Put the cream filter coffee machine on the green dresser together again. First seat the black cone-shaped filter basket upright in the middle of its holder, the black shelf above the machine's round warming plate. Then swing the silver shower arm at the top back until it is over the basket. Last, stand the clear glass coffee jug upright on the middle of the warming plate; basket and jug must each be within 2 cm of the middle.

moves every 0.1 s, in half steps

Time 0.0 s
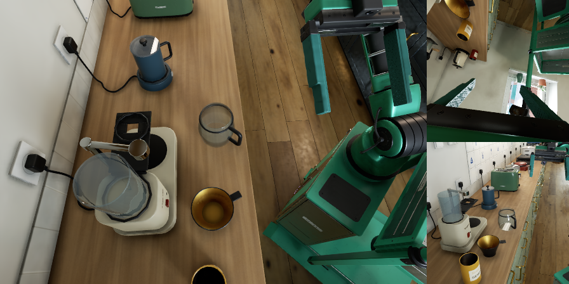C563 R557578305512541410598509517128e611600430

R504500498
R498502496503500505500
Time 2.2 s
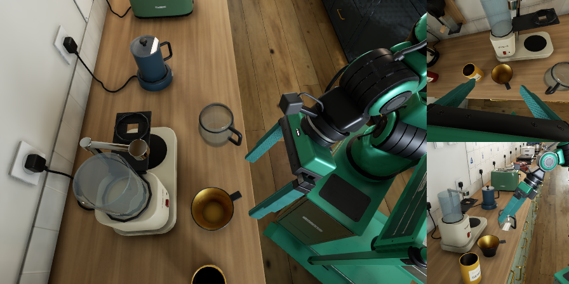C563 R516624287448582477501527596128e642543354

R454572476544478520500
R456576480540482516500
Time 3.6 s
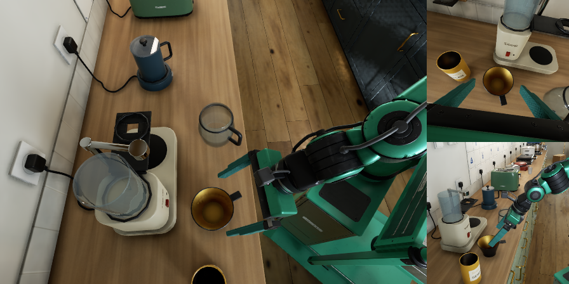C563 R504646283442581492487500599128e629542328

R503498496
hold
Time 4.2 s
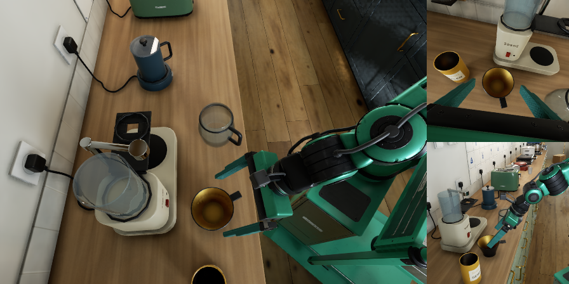C563 R501648283441580492487500599128e627542324

R470538495
R470542495e455514438
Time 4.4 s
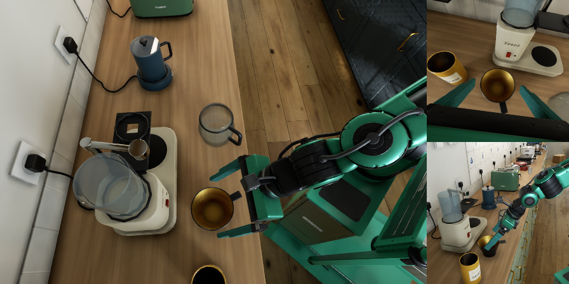C563 R498653283441580492487500599128e624543320

R473540496
R478532493
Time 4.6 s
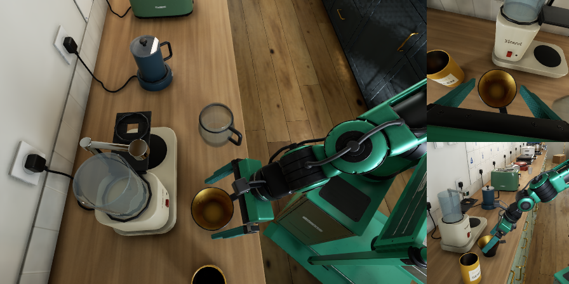C563 R495657282441580492487500599128e621544314

R482524496
R491514496
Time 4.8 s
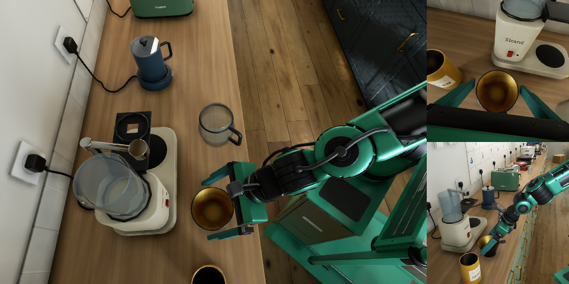C563 R492660282441580492487500599128e618546311

hold
hold
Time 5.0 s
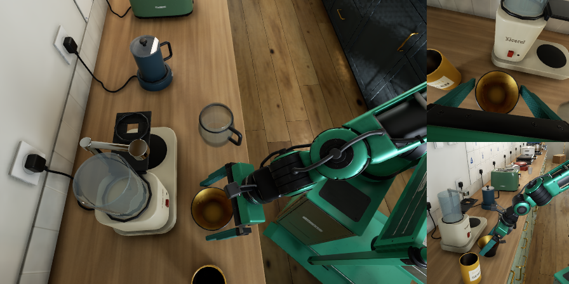C563 R492661282441580492487500599128e618546310

R504498498500500500467
hold
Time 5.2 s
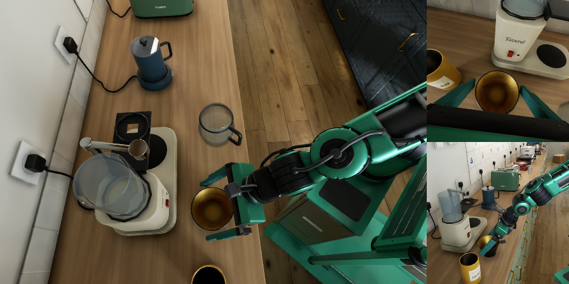C563 R492661282441580492487500599128e618546310

hold
hold
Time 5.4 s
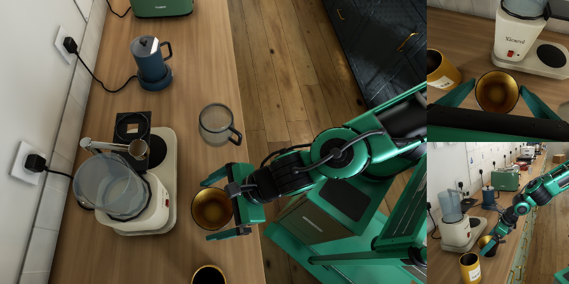C563 R492661282441580492487500599128e618546310

hold
hold
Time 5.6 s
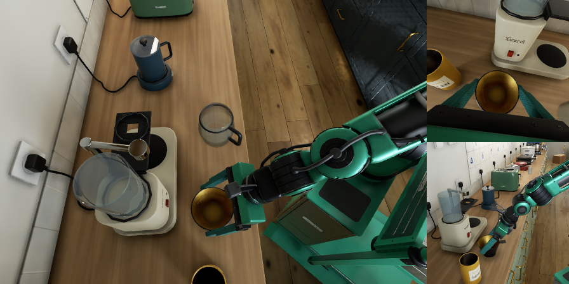C563 R492661282441580492487500599109e618546310

hold
hold
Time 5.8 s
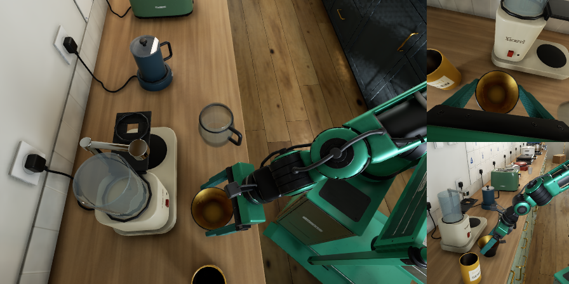C563 R492661282441580492487500599109e618546310

R501480497
R501458497
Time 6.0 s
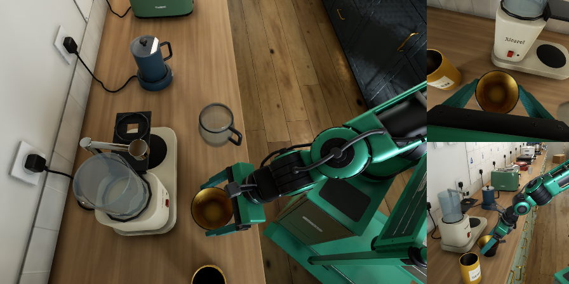C563 R492659282441580492487500599109e618545311

R502432499
R500414504
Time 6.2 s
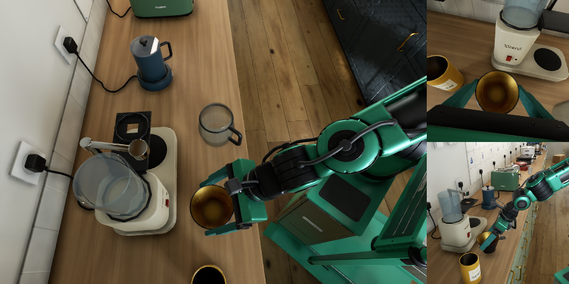C563 R492653282441580492487500599109e620544315

R493402517
R488406529
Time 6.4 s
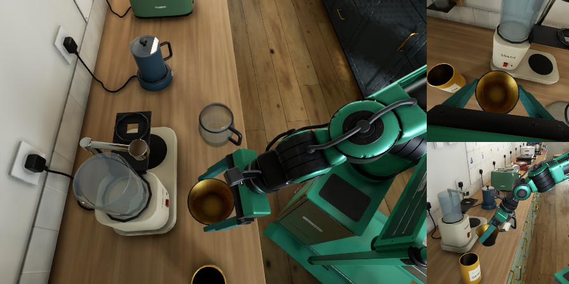C563 R491642284441580492487500599109e623543320

R482412543
R476418555
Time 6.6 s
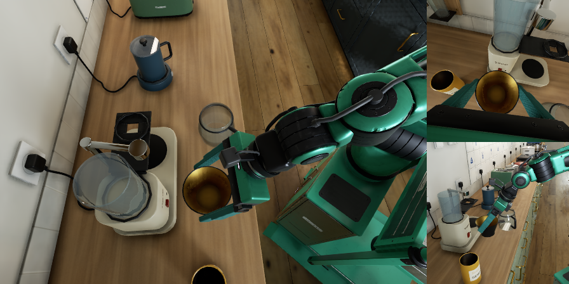C563 R489632289441581492487500599109e625543324

R471430566
R469440575
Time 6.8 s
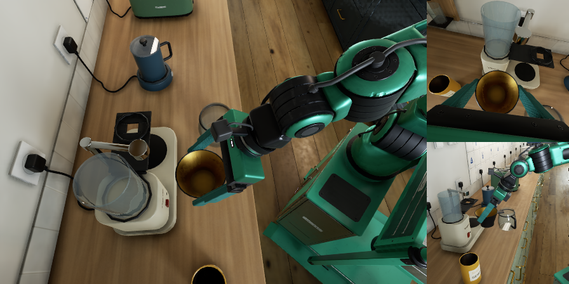C563 R486625296441581492487500599109e626542326

R466446578
R468448577
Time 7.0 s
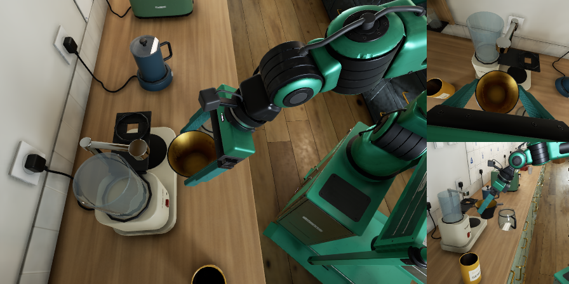C563 R481619305441581492487500599109e625542327

R466448578
R464446579e450510476
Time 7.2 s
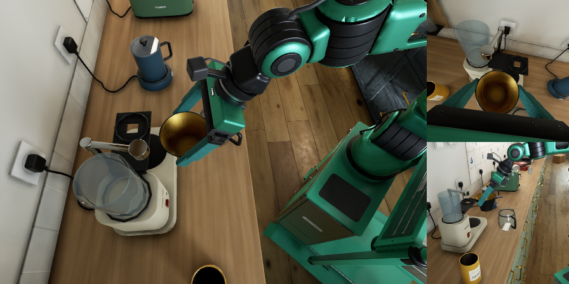C563 R477613314441581492487500599109e623543327

R463450573501500502500e436514472
R456454568
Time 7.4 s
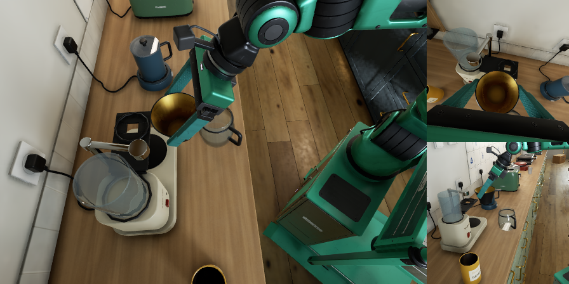C563 R473608323441581492486500599109e619543325

R441470551
R430486529
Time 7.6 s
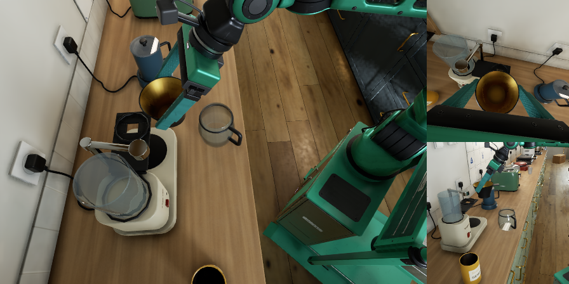C563 R466604329441581492487500599109e612545323

R427504506
R430514491
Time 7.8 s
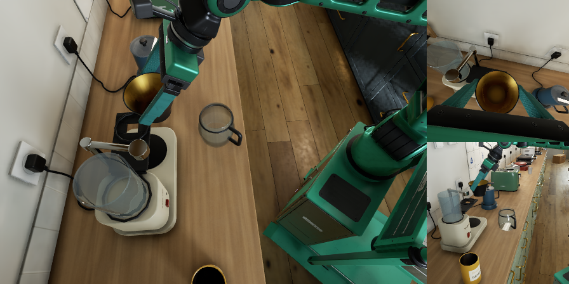C563 R458604330442581492487500599109e602548321

R435522479
R438522476
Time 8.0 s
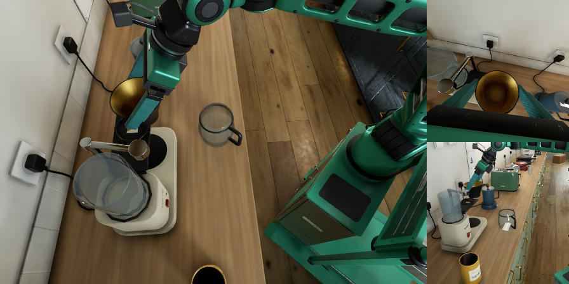C563 R450607328442581492487500599109e594551320

R452516477
R469510484
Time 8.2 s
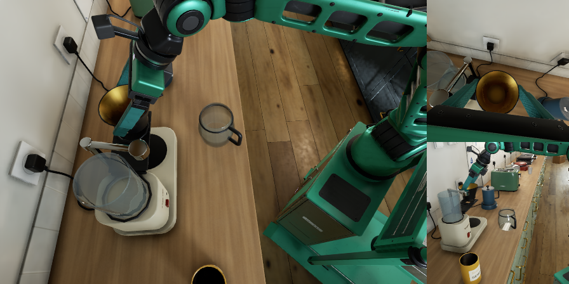C563 R445609326441581492487500599109e588554319

R486504489
R497500495
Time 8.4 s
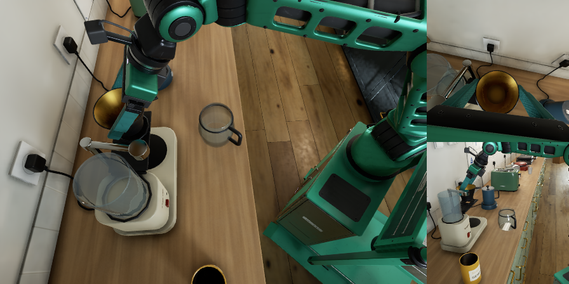C563 R442610326441580492487500599109e586555319

hold
hold
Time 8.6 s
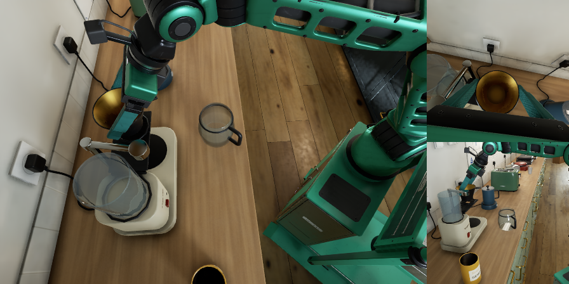C563 R442610325441580492487500599109e586555319

R505506497
R504512500
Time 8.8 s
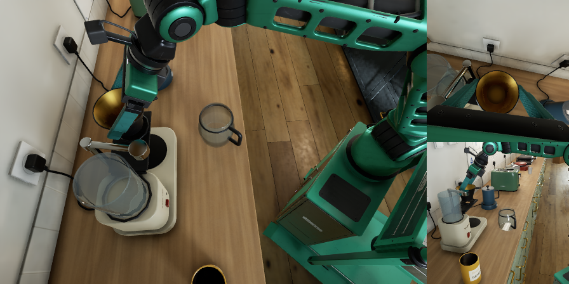C563 R442611325441580492487500599109e586555319

R504514500
R504516498
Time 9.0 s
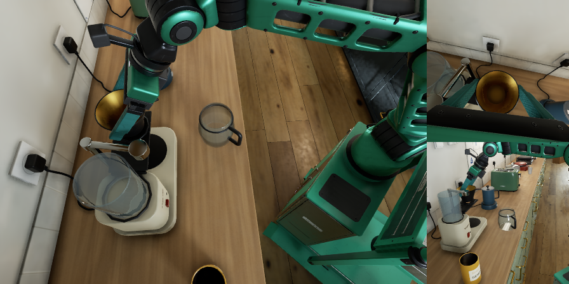C563 R442612326441580492487500599109e586555319

R505514497
R505512497502500499500
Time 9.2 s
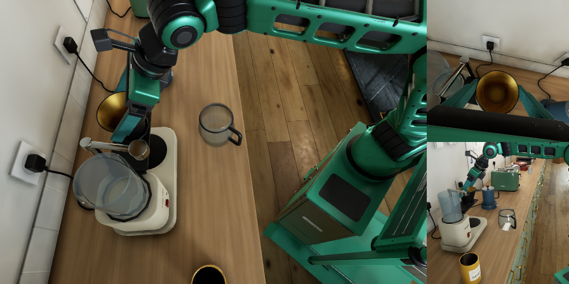C563 R442614326441580492487500599109e586555318

R505506497
R503502496
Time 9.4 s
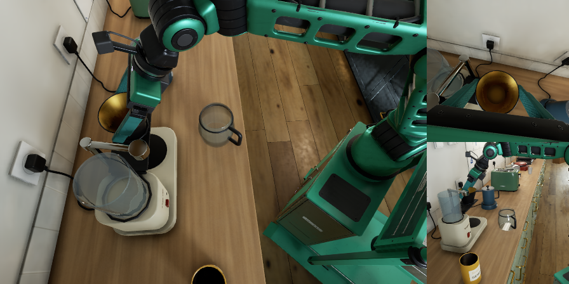C563 R443615326441580492487500599109e587555318

hold
hold
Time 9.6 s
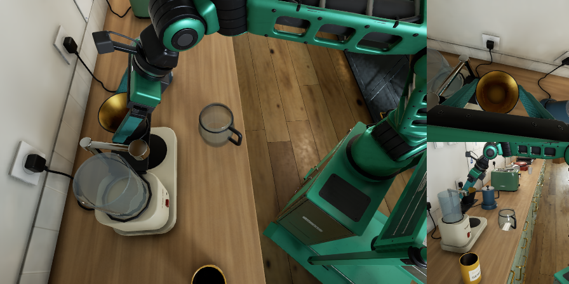C563 R443615326441580492487500599109e586555318

R504500498500500500500
hold
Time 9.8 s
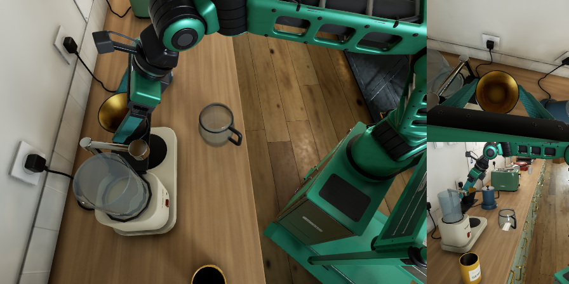C563 R443615326441580492487500599109e587555318

hold
hold
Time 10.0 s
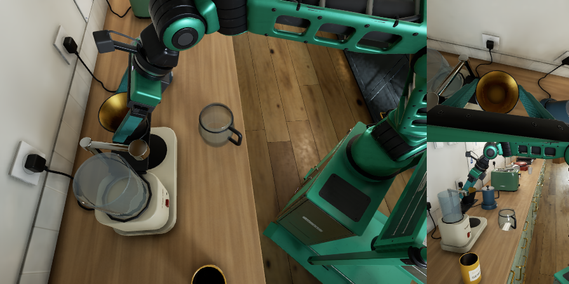C563 R443615326441580492487500599109e587555318

R504498498
hold
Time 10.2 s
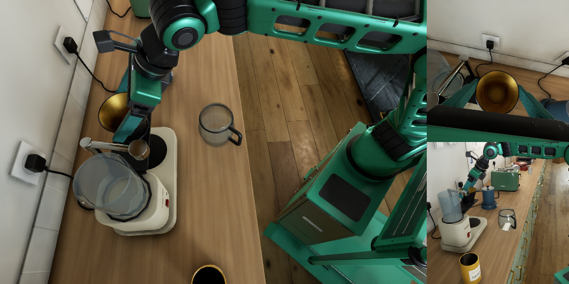C563 R443615326441580492487500599109e587555318

hold
hold
hold
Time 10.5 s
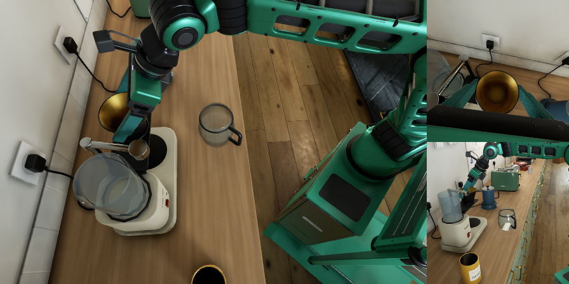C563 R443615326441580492487500599109e586555318

R504500498500500500519
hold
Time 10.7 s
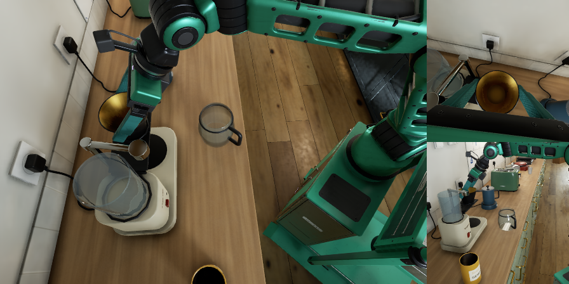C563 R443615326441580492487501599109e586555318

hold
hold
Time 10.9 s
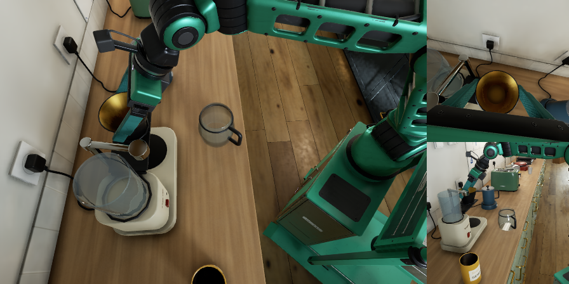C563 R443615326441580492487501599116e587555318

hold
hold
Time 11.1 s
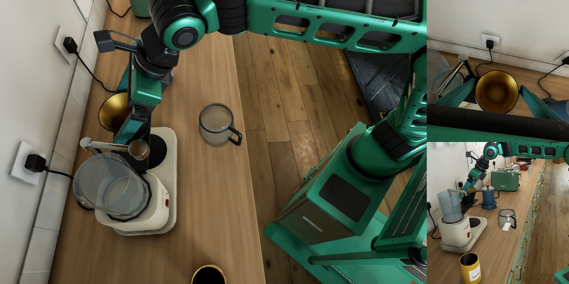C563 R443615327441580492487500599128e586555318

R507490496
R518478495503500501500
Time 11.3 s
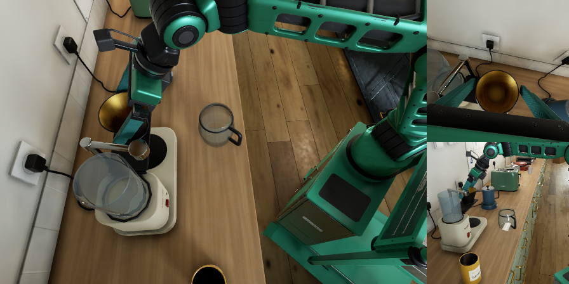C563 R444614327441580492487500599128e587555319

R532458497
R545440500
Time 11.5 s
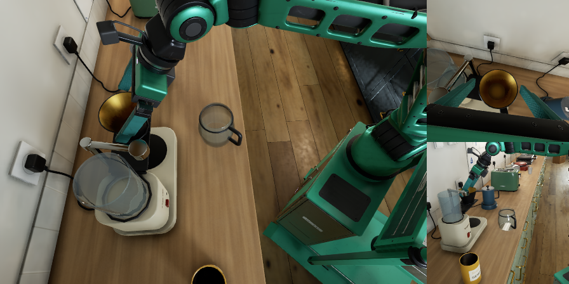C563 R447609327441580493487499599128e590553319

R555430499500500500492
R562428486500498500500
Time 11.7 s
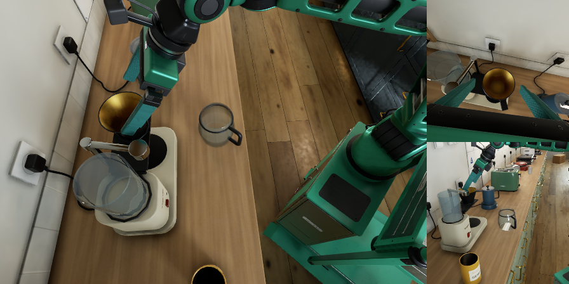C563 R453601326441580492486500599128e596550320

R560442463500492500460
R555466427500484500500
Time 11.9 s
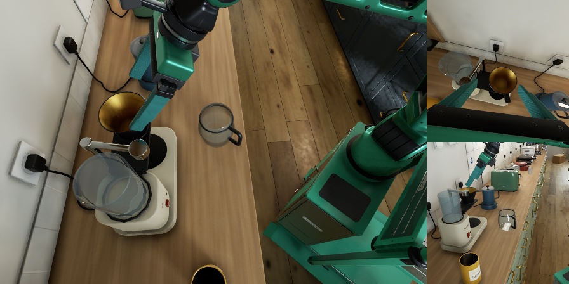C563 R460595322441580489482500598102e602548322

R545488407501482502460
R538496408499482503472
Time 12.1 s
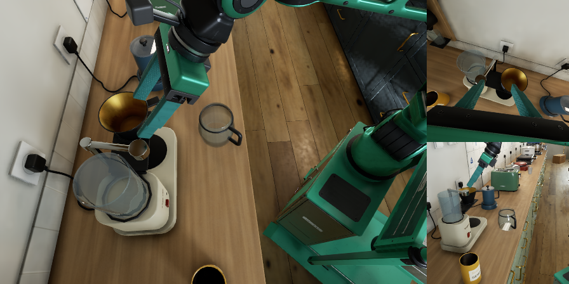C563 R464595311441580485475500597063e608546321

R530502424499484503471
R522502446501488502500
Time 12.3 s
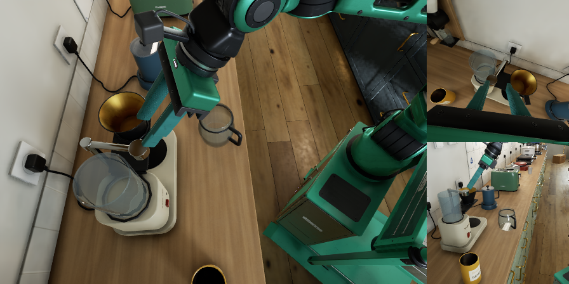C563 R467595304442579482470500595048e611545321

R515500463
R508498485500498500500
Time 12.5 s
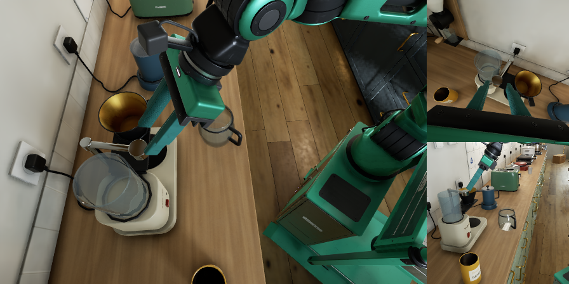C563 R468595301442579481468499595048e612545321

hold
hold
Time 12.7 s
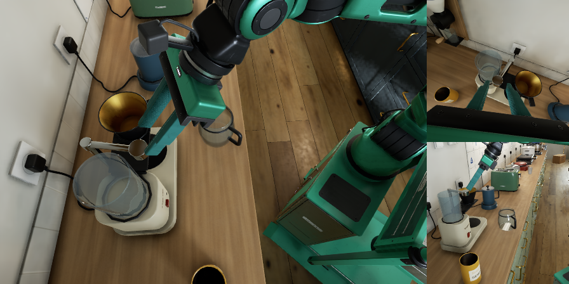C563 R468595302442579481468500595048e612545321

hold
R493514495
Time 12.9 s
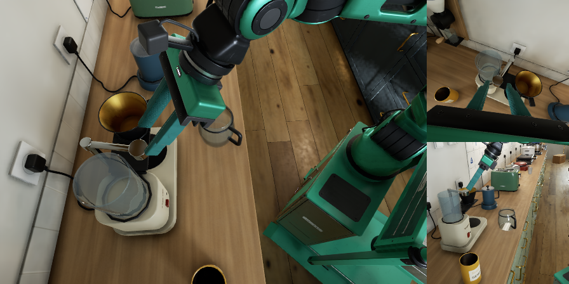C563 R467595301442579481468500595048e612545321

R482528491498500501500e452514482
R476536488
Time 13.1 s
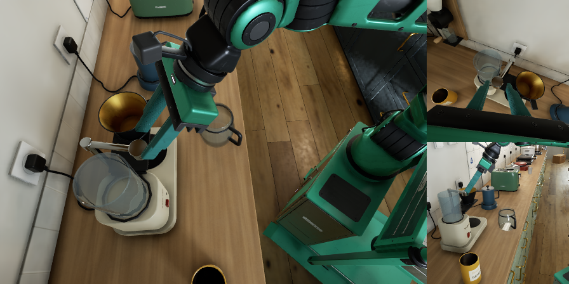C563 R465599301442579480468500595048e610546319

R477536490501498502494
R482528509501494502500
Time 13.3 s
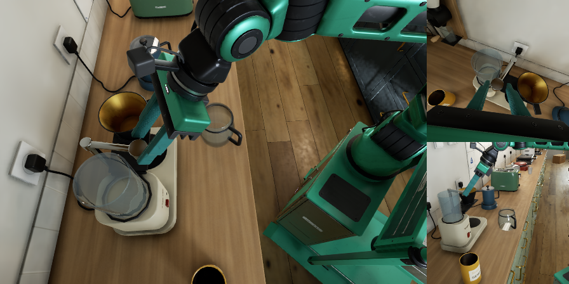C563 R462603300442579480467500594048e607547318

R490516530498490501492
R494504546498486501500
